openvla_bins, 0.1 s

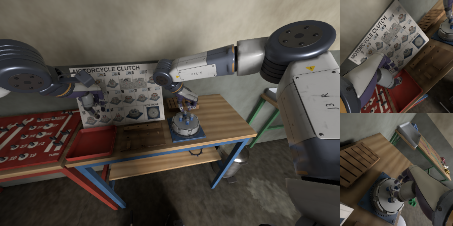R 78 -21 572, 0 76 65, 96 -18 21, 11, tips 15 28 124, 15 65 126, 6 43 74, -10 41 66, -22 39 59. L -252 -4 426, 0 76 66, -9 65 -75, 11, tips 15 -28 124, 15 -66 126, 7 -43 74, -10 -40 66, -22 -39 59. Base. Camera 1308, 0 -76 -65

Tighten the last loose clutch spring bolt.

128 128 126 128 119 120 28 128 128 128 128 128 128 128 128 128 128 128 128 128 128 128 128 128 128 128 128 128 31 128 128 128 128 128 128 128 128 128 128 128 128 128 128 128 128 128 128
